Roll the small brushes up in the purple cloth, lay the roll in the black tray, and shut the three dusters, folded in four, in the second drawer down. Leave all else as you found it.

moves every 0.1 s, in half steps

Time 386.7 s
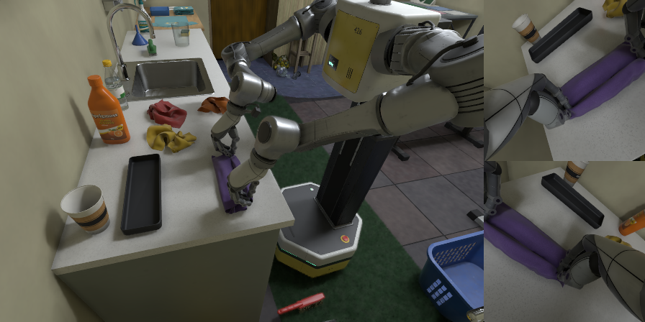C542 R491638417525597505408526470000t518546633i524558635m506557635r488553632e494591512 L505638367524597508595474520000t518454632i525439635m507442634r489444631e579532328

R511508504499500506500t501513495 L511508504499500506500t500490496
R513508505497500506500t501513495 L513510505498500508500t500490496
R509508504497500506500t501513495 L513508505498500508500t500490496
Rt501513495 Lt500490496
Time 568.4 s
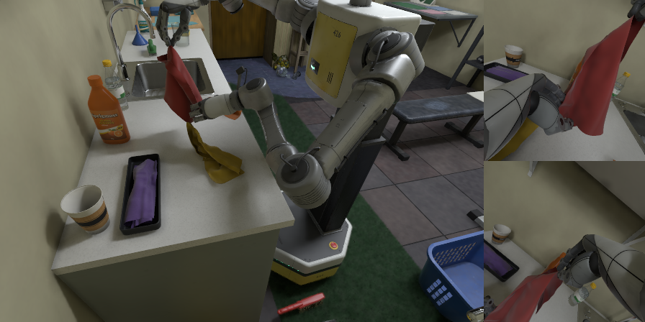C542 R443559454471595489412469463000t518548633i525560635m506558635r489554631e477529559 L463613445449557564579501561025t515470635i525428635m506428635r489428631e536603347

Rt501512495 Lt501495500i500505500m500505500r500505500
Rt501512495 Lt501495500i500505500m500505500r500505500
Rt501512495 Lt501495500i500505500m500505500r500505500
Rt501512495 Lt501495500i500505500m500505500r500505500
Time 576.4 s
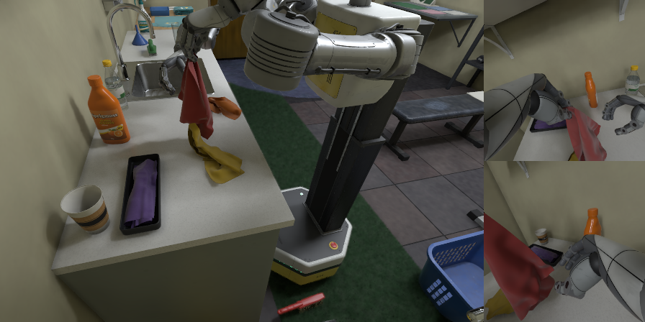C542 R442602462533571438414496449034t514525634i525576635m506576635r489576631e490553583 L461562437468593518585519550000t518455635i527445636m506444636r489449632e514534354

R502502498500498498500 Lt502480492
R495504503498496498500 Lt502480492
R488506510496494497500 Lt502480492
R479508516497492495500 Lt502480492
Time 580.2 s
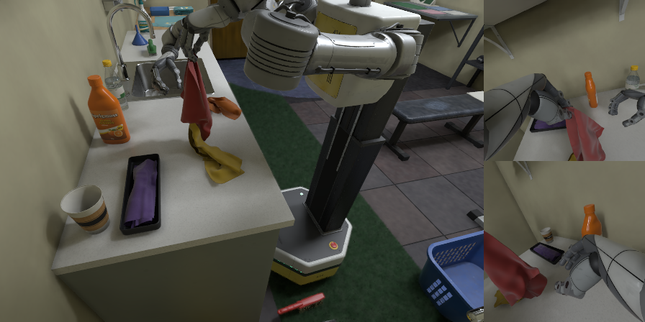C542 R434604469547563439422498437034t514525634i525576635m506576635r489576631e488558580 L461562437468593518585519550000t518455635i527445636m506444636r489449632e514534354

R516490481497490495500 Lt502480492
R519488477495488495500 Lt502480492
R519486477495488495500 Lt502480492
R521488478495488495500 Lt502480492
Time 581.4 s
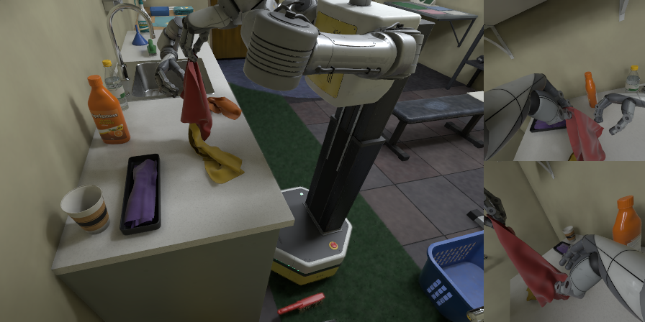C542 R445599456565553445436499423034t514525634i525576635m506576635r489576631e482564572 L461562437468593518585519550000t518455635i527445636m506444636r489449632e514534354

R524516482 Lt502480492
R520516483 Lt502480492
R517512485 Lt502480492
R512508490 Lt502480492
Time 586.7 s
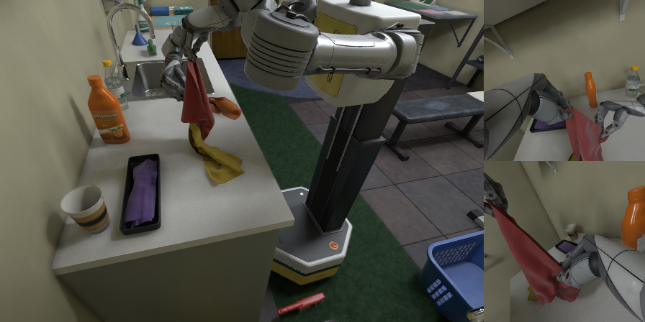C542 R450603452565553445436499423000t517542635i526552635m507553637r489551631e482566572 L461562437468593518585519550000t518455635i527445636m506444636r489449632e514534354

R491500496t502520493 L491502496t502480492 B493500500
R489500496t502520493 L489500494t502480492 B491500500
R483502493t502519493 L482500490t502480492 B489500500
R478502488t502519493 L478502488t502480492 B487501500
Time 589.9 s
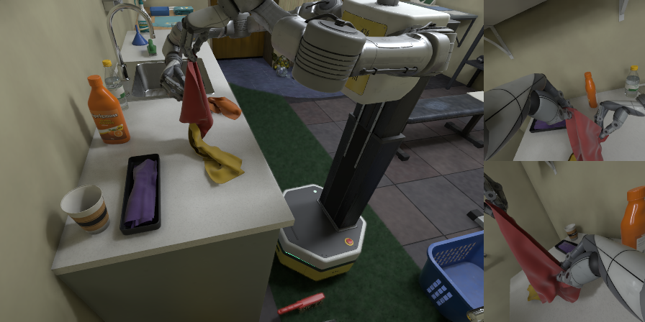C542 R450602452564553445436499423000t517543635i526552635m507553637r489551631e497571559 L461562437468593518585519550000t518455635i527445636m506444636r489449632e536537361

R498496500502498502500t502519493 L505502495t502480492
R492488500505496507500t502519493 L508506491502498500500t502480492
R482478499508492514500t502519493 L513510486506496499500t502480492
R474470499511488518500t502519493 L516514481509494498500t502480492
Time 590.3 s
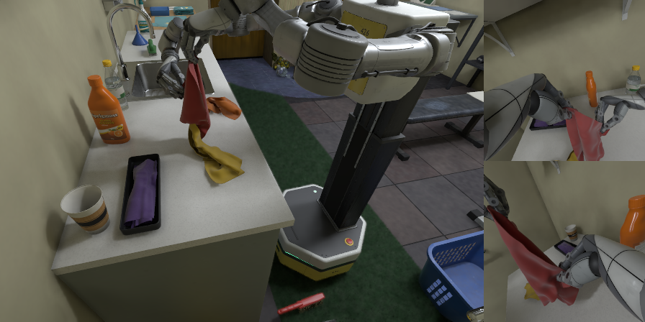C542 R446600453563559450439498421000t517543635i526552635m507553637r489551631e496569557 L462563436468593520584518552000t518455635i527445636m506444636r489449632e537538360

R470466498512486521500t502519493 L517516477507494497500t502480492
R470466498512486521500t502519493 L517514477507494497500t502480492
R472464499512486521500t502519493 L518516479507494497500t502480492
R474462499512488521500t502519493 L518516481507492497500t502480492
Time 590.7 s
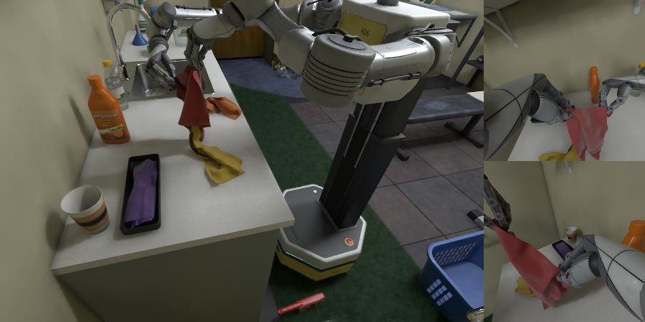C542 R439593453558572461448496415000t517543635i526552635m507553637r489551631e492562549 L465566432469592523582513556000t518455635i527445636m506444636r489449632e540541355

R479460494510486522500t502519493 L516518483506492499500t502480492
R479460492508486522500t502519493 L513522484506494501500t502480492
R482458488508486522500t502519493 L513524486504494501500t502480492
R484458489508486522500t502519493 L513524486504492499500t502480492
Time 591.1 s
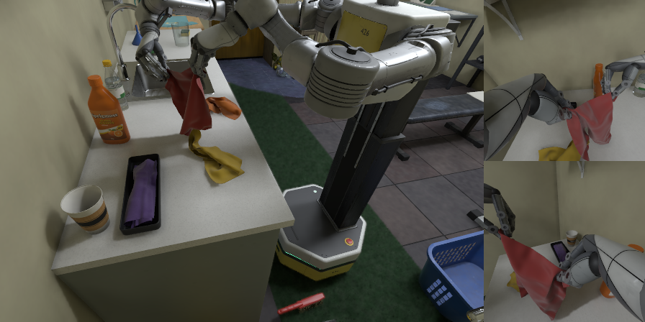C542 R434584452550582471457494410000t517543635i526552635m507553637r489551631e490555541 L468570429468591525578511561000t518455635i527445636m506444636r489449632e542545352

R484456487508486522500t502519493 L513522486504492499500t502480492
R486456489508486522500t502519493e494454446 L512522488504492501500t502480492
R488462490507488518500t502519493e498458447 L512520488502494500500t502480492
R493472493506490513500t502519493e498468455 L510516492502496500500t502480492e507502495
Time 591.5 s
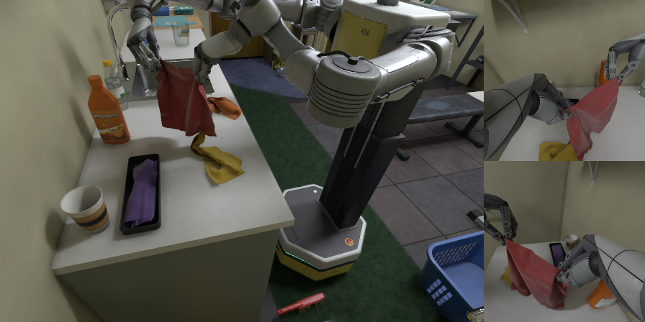C542 R430576450540589480467494406000t517543635i526552635m507553637r489551631e489546533 L470575426466591526575509565000t518455635i527445636m506444636r489449632e543549351

R497486495502494509500t502519493 L507510495t502480492
Rt502519493 Lt502480492
R504502503t502519493 Lt502480492
Rt502519493 Lt502480492
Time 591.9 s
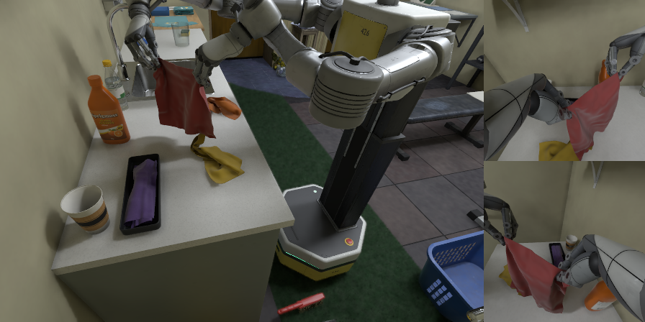C542 R429575450538590481469493405000t517543635i526552635m507553637r489551631e489545530 L470575426466591526575509565000t518455635i527445636m506444636r489449632e544548350

Rt502519493 Lt502480492
Rt502519493 L502500500t502480492
Rt502519493 Lt502480492
Rt502519493 Lt502480492
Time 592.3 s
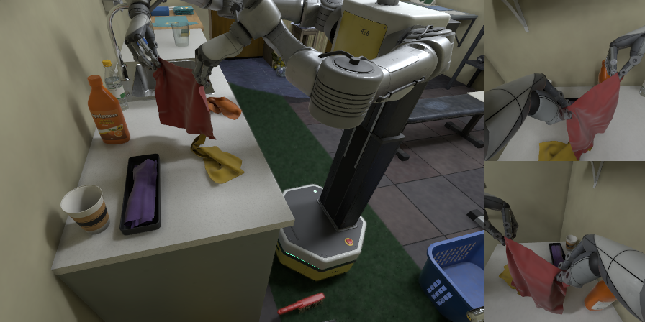C542 R429575449538590481469493405000t517543635i526552635m507553637r489551631e489545530 L470575426466591526575509565000t518455635i527445636m506444636r489449632e544548350

Rt502519493 Lt502480492
Rt502519493 Lt502480492
Rt502519493 Lt502480492
Rt502519493 Lt502480492
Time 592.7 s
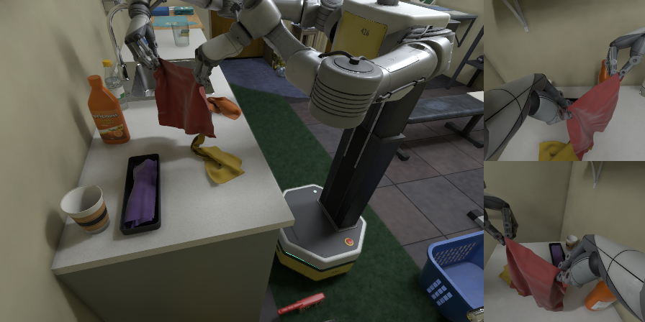C542 R429575450538590481469493405000t517543635i526552635m507553637r489551631e489545530 L470575426466591526575509565000t518455635i527445636m506444636r489449632e544548350

Rt502519493 Lt502480492
R506500503t502519493 Lt502480492
Rt502519493 Lt502480492
Rt502519493 L504500503t502480492
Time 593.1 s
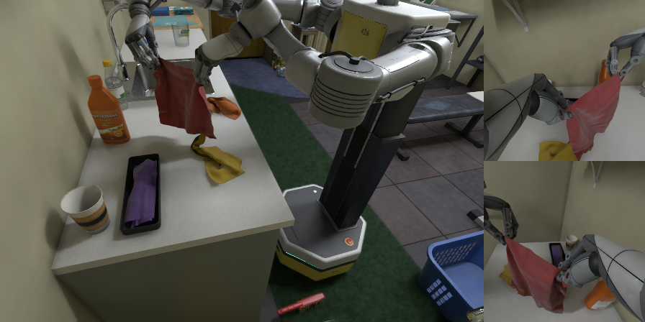C542 R429575450538590481469493405000t517543635i526552635m507553637r489551631e489545531 L470575426466591526575509565000t518455635i527445636m506444636r489449632e544548350

Rt502519493 Lt502480492
Rt502519493 Lt502480492
Rt502519493 Lt502480492
Rt502519493 Lt502480492
Rt502519493 Lt502480492
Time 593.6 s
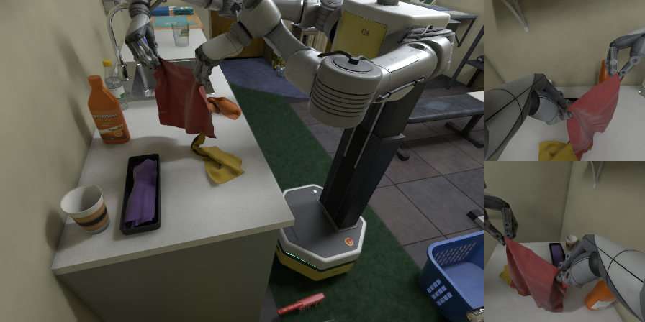C542 R429575450538590481469493405000t517543635i526552635m507553637r489551631e489545531 L470575426466591526575509565000t518455635i527445636m506444636r489449632e543548350

Rt502519493 Lt502480492
Rt502519493 Lt502480492
R504504501t502519493 L502506498t502480492
R506512501t502519493 L504514499t502480492
R506524499t502519493 L506524501t502480492
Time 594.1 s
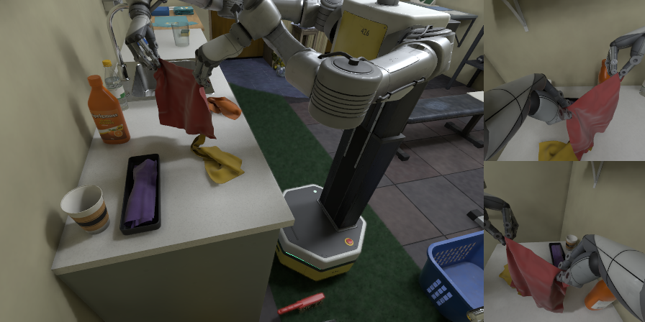C542 R429576450538590481469493405000t517543635i526552635m507553637r489551631e489545531 L470576426466591526575509565000t518455635i527445636m506444636r489449632e544549350

R508536502t502519493 L508536502t502480492
R509542504t502519493 L509544504t502480492
R511542508t502519493 L511542508502498500500t502480492
R511534514t502519493 L511536514t502480492
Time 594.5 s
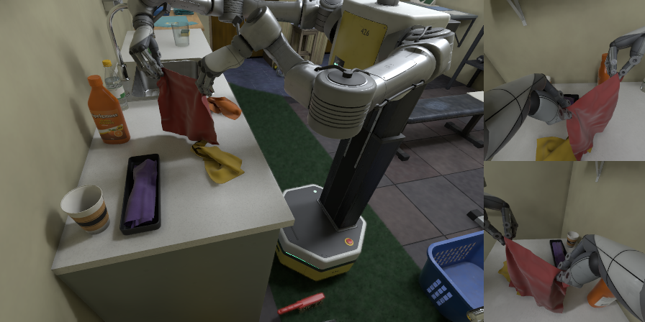C542 R430584451538590481469493405000t517543635i526552635m507553637r489551631e489550534 L471584427466590526575509566000t518455635i527445636m506444636r489449632e544555350

R513528527t502519493 L514530525500500500500t502480492
R514522535t502519493 L514524535t502480492e481508525
R514520541t502519493e506504534 L512520541t502480492e478502528
R514516543t502519493 L512516541t502480492
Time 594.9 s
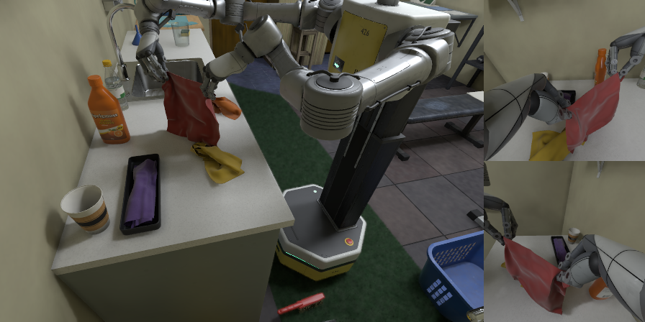C542 R432589457538591481469493405000t517543635i526552635m507553637r489551631e490553542 L473589433466590526575509566000t518455635i527445636m506444636r489449632e540558354

R514516543502500500500t502519493 L512516541t502480492
R515516540t502519493 L514518541t502480492
R515516540t502519493 L514518541t502480492
R515518540t502519493 L515518540t502480492
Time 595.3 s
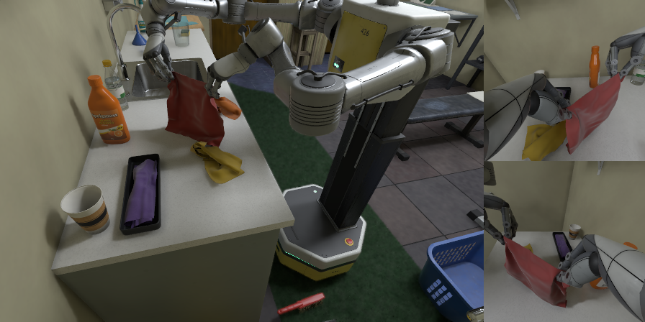C542 R435592466538591482468494405000t517543635i526552635m507553637r489551631e492555551 L476593442466590526575509566000t518455635i527445636m506444636r489449632e536561361

R517518538t502519493 L517518540t502480492
R519522538t502519493 L519522538t502480492
R522524535t502519493 L520524534t502480492e487510526
R522526533t502519493 L520526532t502480492e489512524
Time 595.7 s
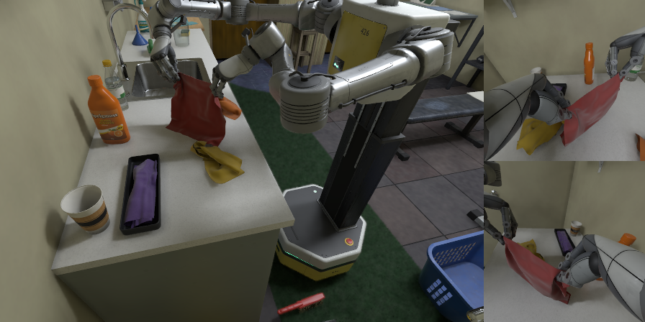C542 R438597474538591481469494405000t517543635i526552635m507553637r489551631e495557560 L479597450466590526575509566000t518455635i527445636m506444636r489449632e532564368

R523524531t502519493 L523526531t502480492e489512526
R523526531t502519493 L523528531t502480492e488514528
R522526533t502519493 L522528533t502480492
R522524533t502519493 L522528533t502480492
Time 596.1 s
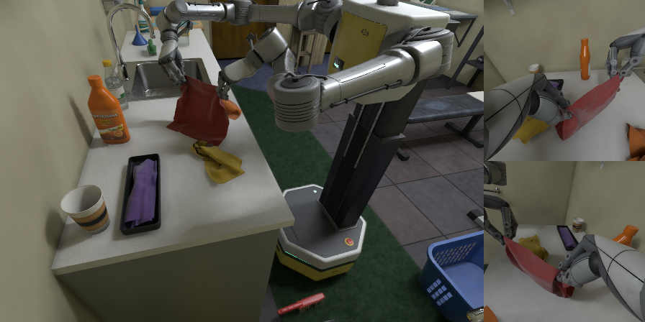C542 R442602481538591482468494405000t517543635i526552635m507553637r489551631e499560567 L483602457466590526575509566000t518455635i527445636m506444636r489449632e530568374

R523526531t502519493 L523526531t502480492
R521528530t502519493 L523528531t502480492
R521530528t502519493e512504521 L521530528t502480492
R521532527t502519493 L517532526t502480492
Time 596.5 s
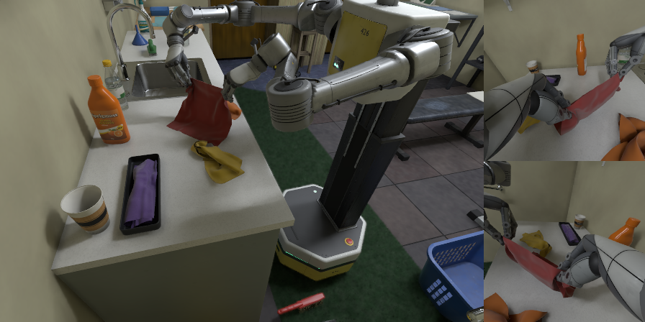C542 R446608488538591482469494405000t517543635i526552635m507553637r489551631e503561574 L487608464466590526575509566000t518455635i527445636m506444636r489449632e529572381

R518534524t502519493 L518536524t502480492
R516534521t502519493 L516536521t502480492e496512520
R513528517t502519493 L513528517t502480492e497508516
R508518510t502519493 L508518510t502480492
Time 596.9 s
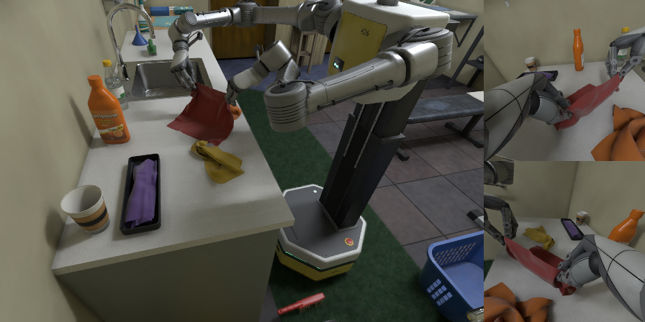C542 R449615493538591482469494405000t517543635i526552635m507553637r489551631e505564578 L489615469466590526575509566000t518455635i527445636m506444636r489449632e528576385

R506510503t502519493 Lt502480492
Rt502519493 L504504499t502480492
Rt502519493 Lt502480492
Rt502519493 Lt502480492
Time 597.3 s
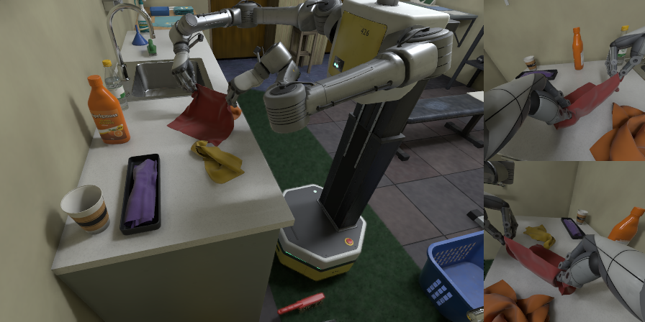C542 R449616493538591482469494405000t517543635i526552635m507553637r489551631e506564578 L490616469466590526575509566000t518455635i527445636m506444636r489449632e528577386

Rt502519493 L502500498t502480492
Rt502519493 Lt502480492
R503498496t502519493 L501500496t502480492
R501498496t502519493 Lt502480492
Rt502519493 Lt502480492
Rt502519493 Lt502480492
Rt502519493 Lt502480492
Rt502519493 Lt502480492
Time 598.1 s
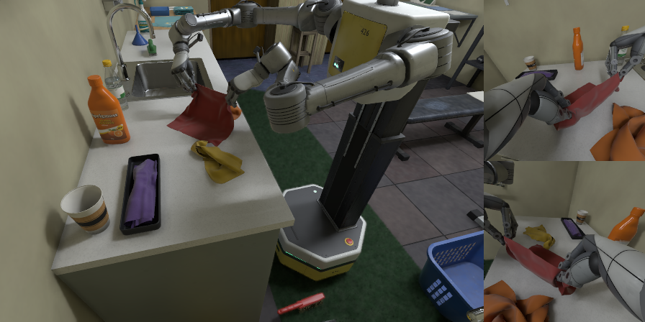C542 R449616493538591482469494405000t517543635i526552635m507553637r489551631e506564578 L490616469466590526575509566000t518455635i527445636m506444636r489449632e528577386

R499502494502500500500t502519493 L497502493502500498500t502480492
R492502488506500501500t502519493 L490502486503502494500t502480492
R486504479510502500500t502519493 L482504476504502491500t502480492
R481508472514502501500t502519493 L475508469507504487500t502480492
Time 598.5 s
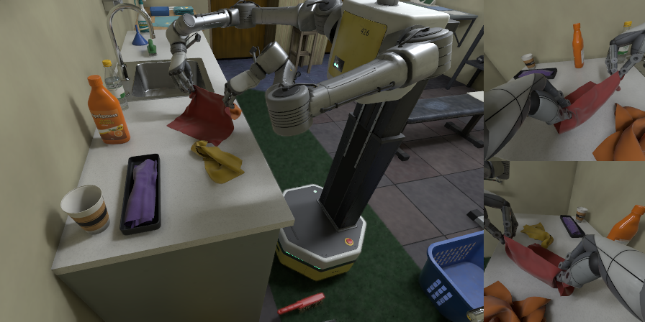C542 R446616491538591486468499405000t517543635i526552635m507553637r489551631e503564575 L487616466471591528576504565000t518455635i527445636m506444636r489449632e529577382

R478514467516502501500t502519493 L474512464509504487500t502480492
R478516465514500501500t502519493 L477516463508502489500t502480492e514490458
R482518466515500499500t502519493 L480520466506500489500t502480492e513494464
R484522466515500499500t502519493 L482522468506502489500t502480492e514498468
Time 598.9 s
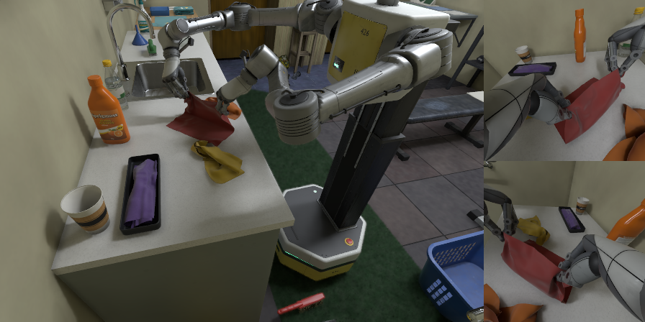C542 R441620484539592495468509406000t517543635i526552635m507553637r489551631e498564564 L482620459480592534577493564000t518455635i527445636m506444636r489449632e532576374

R484524466514500501500t502519493 L482524468508502489500t502480492
R484524464512498500500t502519493 L482524466508500491500t502480492
R486526467512498500500t502519493 L484528466508500491500t502480492
R486528467514498501500t502519493 L484530468508502491500t502480492
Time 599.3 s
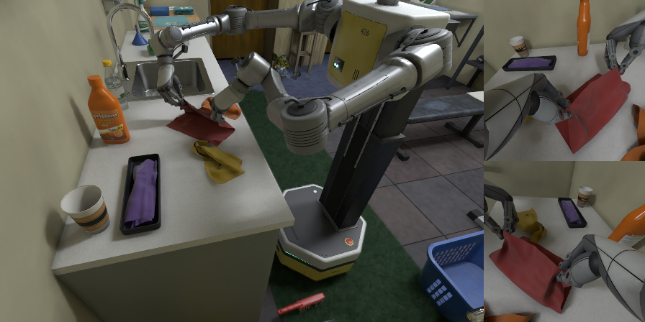C542 R437625478540592504469518407000t517543635i526552635m507553637r489551631e494565553 L478625453487591539576484563000t518454635i527445636m506444636r489449632e536578367

R488532469515498499500t502519493 L483532470508502489500t502480492
R487532471513500498500t502519493 L485532471508500489500t502480492
R487534473513500498500t502519493 L487534471508500491500t502480492
R489534473514498501500t502519493 L487534473508502491500t502480492
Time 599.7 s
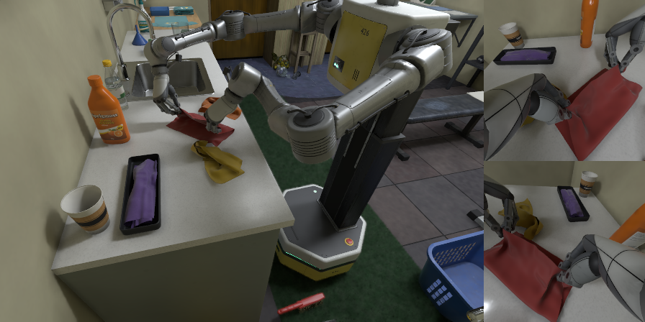C542 R434632472542590513470527409000t517543635i526553635m507553637r489551631e491567539 L475632448494590544576475561000t518454635i527445636m506444636r489449632e540581363

R492530476512498500500t502519493 L490530478507502493500t502480492e509500487
R495520483508498500500t502519493 L493522482505500495500t502480492
R498512491t502519493 L498512491503500496500t502480492
Rt502519493 L500506498t502480492
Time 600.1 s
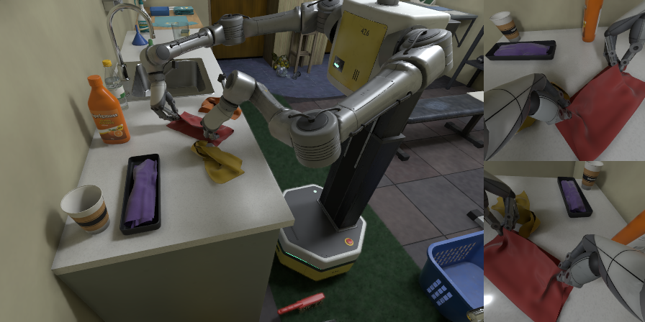C542 R432636469542589518471532410000t517543635i526553635m507553637r489551631e490569529 L473636445498588547575470559000t518454635i527445636m506444636r489449632e541582361

R504500501502500502500t502519493 Lt502480492
Rt502519493 Lt502480492
R504500499t502519493 Lt502480492
Rt502519493 Lt502480492
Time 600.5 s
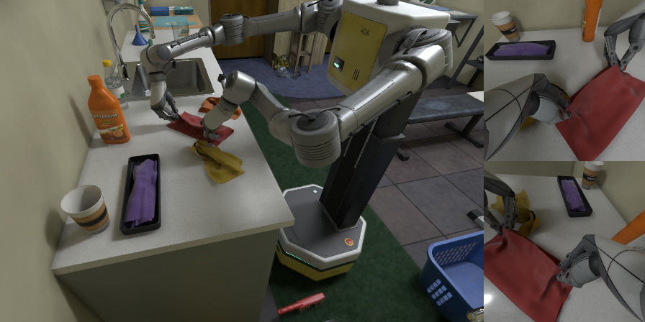C542 R432636469542589518471532410000t517543635i526553635m507553637r489551631e490568529 L473636445498588547575470559000t518454635i527445636m506444636r489449632e541582361

Rt502519493 Lt502480492
R498504498502500498500t502519493 L503504494502500498500t502480492
R494508497507500497500t502519493 L504506491507500497500t502480492
R497506495t502519493 L502506488t502480492
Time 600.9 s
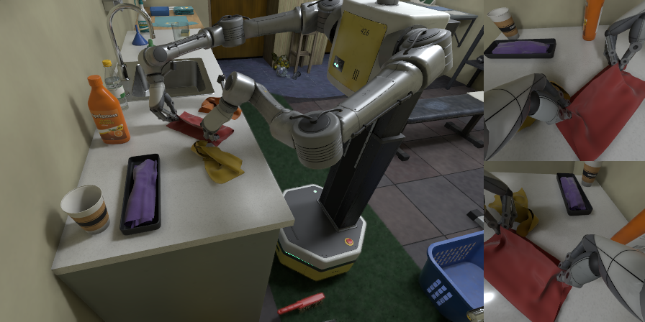C542 R431637469543588520471535411000t517543635i526553635m507553637r489551631e490569524 L473637444499587549574468558000t518454635i527445636m506444636r489449632e542582360

Rt502519493 Lt502480492
Rt502519493 Lt502480492
Rt502519493 Lt502480492
Rt502519493 Lt502480492
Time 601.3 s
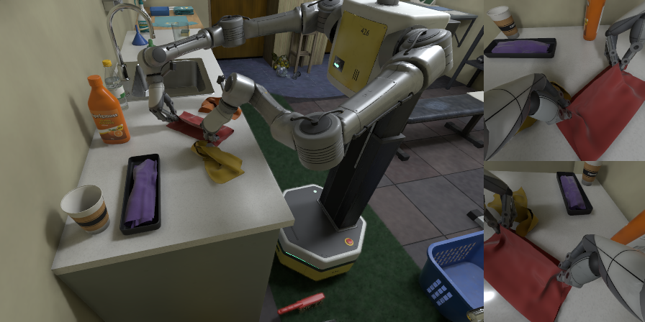C542 R431637469543588521471535411000t517543635i526553635m507553637r489551631e490569522 L473637443499587549574468558000t518454635i527445636m506444636r489449632e543582359

Rt502519493 Lt502480492
Rt502519493 L502502500t502480492
R508500502t502519493 L502504500t502480492
Rt502519493 Lt502480492
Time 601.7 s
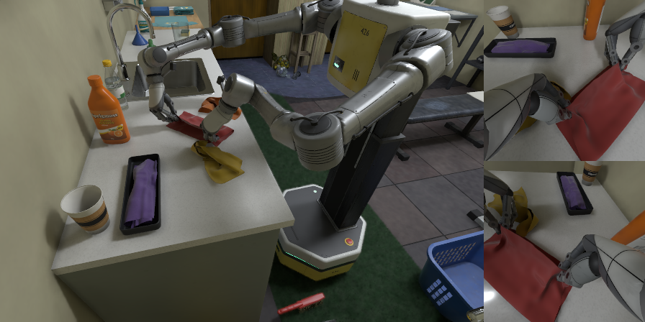C542 R431637469543588521471535411000t517543635i526553635m507553637r489551631e490569523 L473637443499587549574467558000t518454635i527445636m506444636r489449632e543583359

Rt502519493 Lt502480492
R504500501500500498500t502519493 Lt502480492
Rt502519493 Lt502480492
Rt502519493 Lt502480492
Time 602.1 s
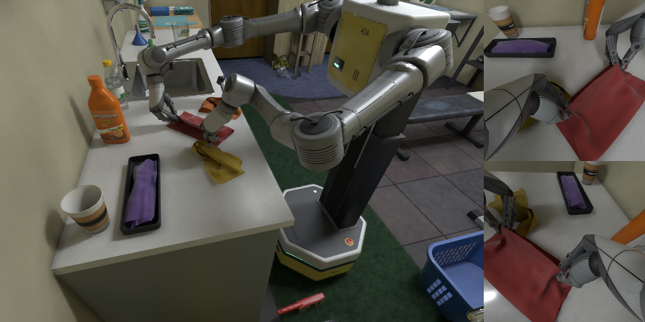C542 R431637469544587521472536411000t517543635i526553635m507553637r489551631e490569522 L473637443499587549574468558000t518454635i527445636m506444636r489449632e543583359

Rt502516494i497492497m499495497r500502500 Lt502483494i496510496m500505498r500498500
Rt500504497i499503500m500505498r500509501 L504500501t500497497i498497500m501496499r500492500
Rt498491499i501515501m500510498r500517501 Lt498512499i498488500m500488499r500478502
Rt498486500i500518501m500515500r500520501 Lt497517499i500485499m500485500r500484500
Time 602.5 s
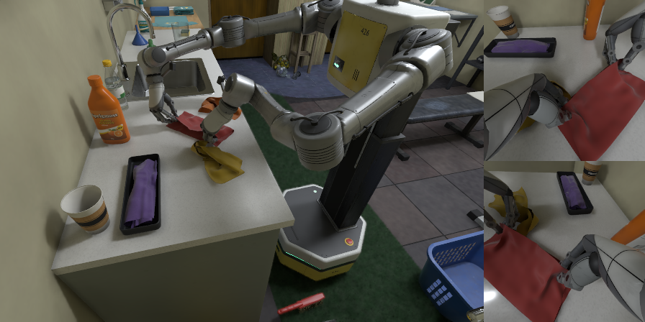C542 R431637469544587521472536411005t517539634i525560637m507560635r489564632e490569522 L473637443499587549574468558006t517459634i525438636m506436635r489434633e543583359

Rt498486500i500517499m500514500r500513499 Lt497518500i499485499m500487500r500492499
Rt499492500i499509499m500510500r500506499 Lt499509500i500492499m500494500r500495499
Li499498500
hold
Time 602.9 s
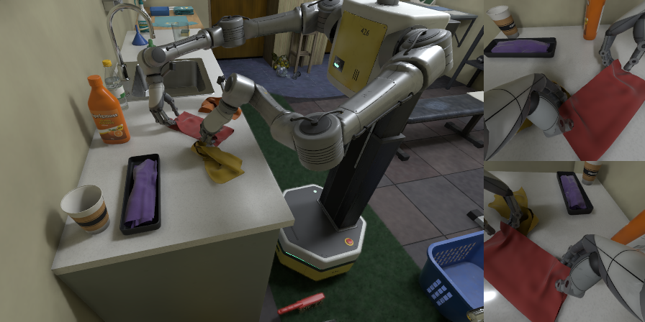C542 R431637469544587521472536411028t515528634i525573635m507573635r489573631e490569522 L473637443499587549574468558029t515472634i525427635m506427635r489427632e543583359

hold
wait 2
R500486498497500504500 L502488492498500502500
R495470495495502507500 L501472486493500505500
R493456495490502508500e497474518 L502458478489504506500
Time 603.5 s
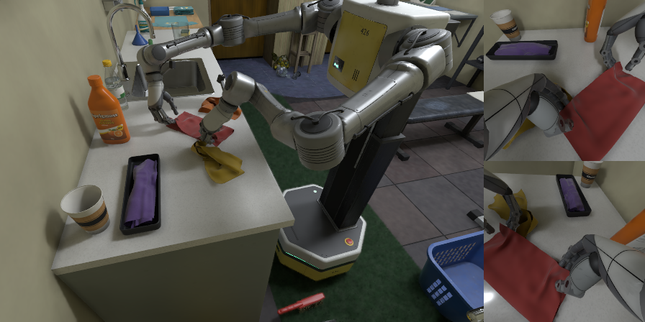C542 R430634468542589519470533410029t515528634i525573635m507573635r489573631e490567524 L473634442498588548575470559028t515472634i525427636m506427635r489426632e543581358

R496452499490502510500t500501500e498472532 L506454471486510508500
R503454505491504515500e498474555 L508460467484518507500
R511462508493506515500 L510468467484524507500
R516468513493506515500 L512476470484528507500
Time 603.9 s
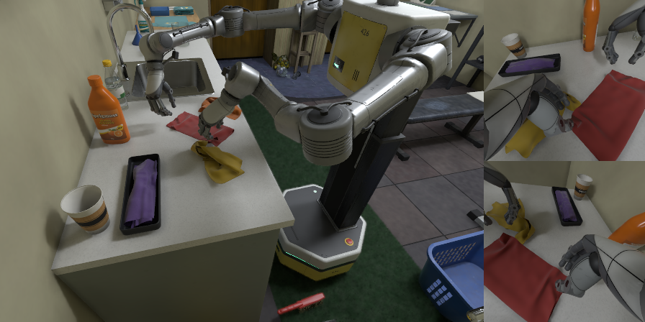C542 R429625468534593513465525410028t515529634i525573635m507573635r489573631e490562537 L474626435498592538583480553028t515472634i525427636m506427635r489426632e544573353

R518470514493506515500 L510476469484528507500
R519472516493506515500 L510478467484528507500
R519472516493506515500 L512478468484528507500e515456472
R518472514493506515500 L514478468484526507500e515460476
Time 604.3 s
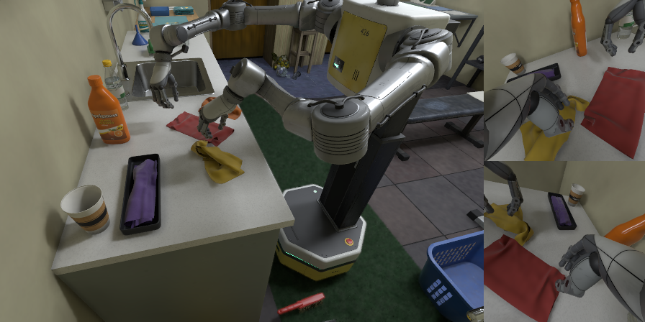C542 R432619471523597507459517410028t515529634i525573635m507573635r489573631e493559551 L476622428500596527593490536028t515472634i525427636m506427635r489426632e548566347

R518472514493504515500 L514476470484526507500e517464477
R518472514493504515500 L514480468483528505500
R518472514493506515500 L512478468483528505500
R518472514493506515500 L512478468484526507500
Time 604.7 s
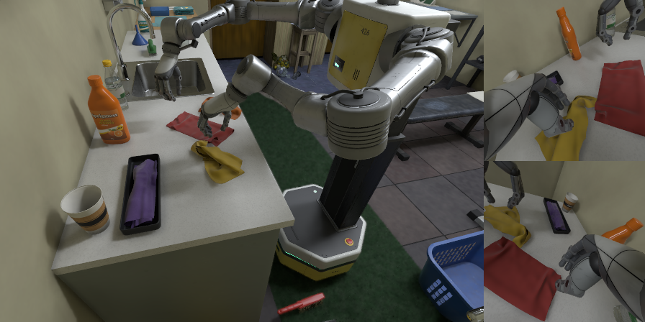C542 R435613474512599502454507411028t515529634i525573635m507573635r489573631e496556562 L478617421499599515598498518028t515472634i525427636m506427635r489426632e552559342

R518472514493506515500 L512478468486526508500
R518472514493506515500 L514478468484528507500
R518474514495504515500 L514480470484526507500
R516480511496504511500 L511484476487522506500
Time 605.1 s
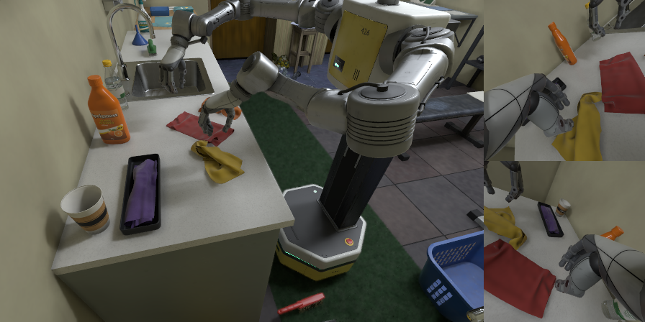C542 R437607477501600497451498413028t515529634i525573635m507573635r489573631e501553572 L481612414496600504600504498028t515472634i525427636m506427635r489426632e557554337

R511486508497504507500 L508488481491516502500
R507494503497502504500 L506494491496508501500
L503500494
hold
